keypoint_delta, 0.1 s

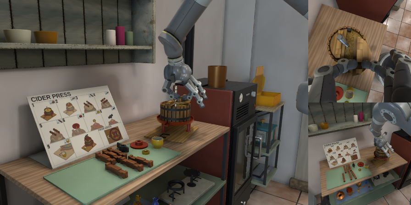R 120 208 1084, 19 91 37, 92 -3 -40, 9, tips 0 -18 158, 30 95 176, 0 14 161, -30 96 176. Camera 381, 0 20 98, 100 0 0

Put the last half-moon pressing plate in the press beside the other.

R507500530511500494495501499t500515491i500500500m500476485r500500500
